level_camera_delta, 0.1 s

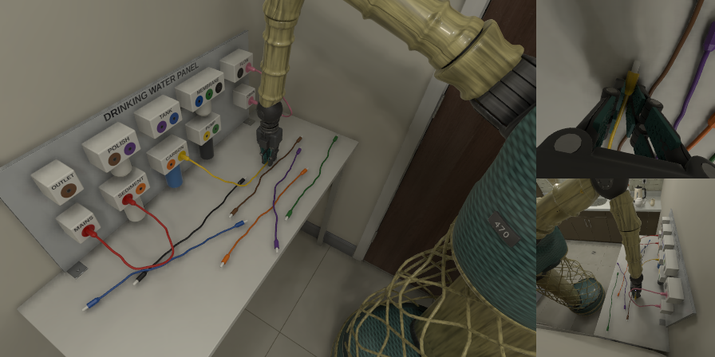R 37 847 914, 4 100 6, 88 0 -48, 13. Base. Camera 867, 3 72 69, 100 -4 0

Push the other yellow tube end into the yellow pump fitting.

R500495500500499500487 B500500500
